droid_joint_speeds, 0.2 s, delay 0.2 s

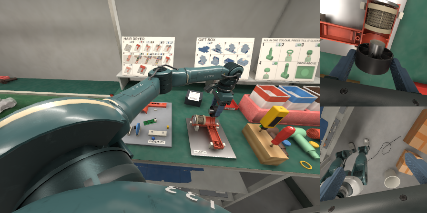R joints 5 119 30 122 -47 100 -138, 281 -308 374, 0 0 -100, 0 -100 0, 110. L joints 87 23 -84 58 -95 93 -13, 601 179 147, 0 0 -100, 74 67 0, 64. Torso joints 502. Base. Head 47 39. Camera 88 62 521, 53 57 -63, 73 -68 0

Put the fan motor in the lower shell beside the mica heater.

[0.00, 0.00, 0.00, 0.00, 0.00, 0.00, 0.00, 0.00, -0.11, -0.03, -0.04, -0.05, -0.05, -0.13, -0.02, 0.51, 0.000, 0.000, 0.000, 0.00, 0.00, 0.00]
